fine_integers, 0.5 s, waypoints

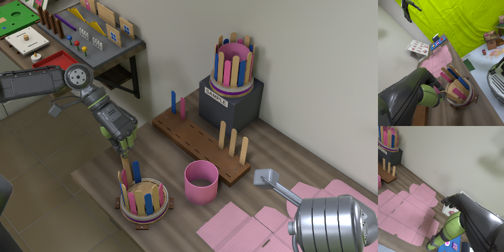R 453 -318 399, 0 0 -100, 100 0 0, 96, tips 15 -12 123, 21 106 124, 4 106 125, -13 107 122, -28 104 102. L 437 222 164, 1 -17 -99, -12 98 -17, 0, tips 15 -40 124, 16 -52 125, 7 -45 63, -10 -42 56, -22 -41 51. Base. Camera 72 -393 1015, 48 49 -73, 71 -70 0
45254,-31847,39883,-22198,-22195,22,9600,1495,-1205,12306,2111,10564,12424,395,10632,12532,-1254,10668,12163,-2815,10435,10223,43741,22179,16424,-1879,31211,-2679,0,1498,-4030,12390,1645,-5249,12542,656,-4543,6264,-1042,-4222,5621,-2175,-4148,5093,0,0,0

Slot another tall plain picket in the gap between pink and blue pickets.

45253,-31832,39893,-22192,-22190,18,9600,1492,-1200,12307,2112,10562,12425,393,10631,12533,-1256,10666,12164,-2816,10434,10224,43808,21926,16050,-1750,31236,-2689,0,1593,-4874,12081,1761,-4343,12213,655,-4462,6335,-1064,-4247,5590,-2134,-4146,5090,0,7,0
